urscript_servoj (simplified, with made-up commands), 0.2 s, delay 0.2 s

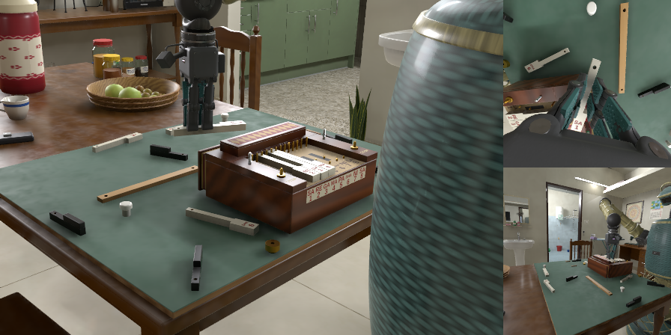R joints 132 26 52 111 122 64 -1, 658 -34 179, 1 0 -100, 92 -40 1, 12. Torso joints 507. Base. Camera -169 682 508, 64 -68 -36, -72 -70 3
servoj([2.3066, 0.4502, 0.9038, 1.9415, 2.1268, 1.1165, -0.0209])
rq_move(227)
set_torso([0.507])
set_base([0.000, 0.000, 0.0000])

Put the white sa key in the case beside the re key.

servoj([2.4599, 0.4511, 0.7747, 2.1031, 2.1931, 1.0081, 0.6267])
rq_move(237)
set_base([0.000, 0.000, -0.0001])
